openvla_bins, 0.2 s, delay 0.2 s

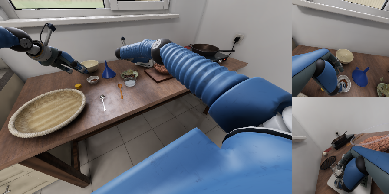R -10 -397 1012, 11 -23 97, 99 8 -10, 42, tips 27 40 198, 42 107 200, 10 108 200, -19 69 90. L -420 -182 696, 54 38 75, 68 33 -66, 44, tips 26 -40 198, 41 -110 200, 11 -110 200, -19 -65 106. Camera 444, 0 -74 -67

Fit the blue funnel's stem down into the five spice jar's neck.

128 127 126 128 128 128 94 128 133 128 128 125 128 128 124 128 128 128 131 135 121 129 145 130 117 74 128 128 128 128 128 128 128 128 128 128 128 128
